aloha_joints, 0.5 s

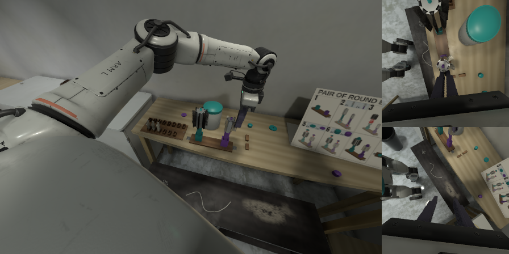R joints 118 64 -98 104 -65 89 -29, 443 -263 329, 9 28 -96, 95 -32 0, 51. L joints 103 16 -115 61 -68 78 150, 585 137 177, 0 0 -100, 94 35 0, 6. Torso joints 327. Base. Head 38 46. Camera 134 50 577, 55 43 -72, 61 -79 0
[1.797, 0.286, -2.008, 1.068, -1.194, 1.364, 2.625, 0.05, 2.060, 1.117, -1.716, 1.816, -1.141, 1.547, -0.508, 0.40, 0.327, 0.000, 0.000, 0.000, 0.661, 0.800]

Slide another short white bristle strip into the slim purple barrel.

[1.797, 0.287, -2.009, 1.070, -1.194, 1.360, 2.626, 0.17, 2.060, 1.118, -1.716, 1.817, -1.141, 1.546, -0.508, 0.40, 0.327, 0.000, 0.000, 0.000, 0.659, 0.800]
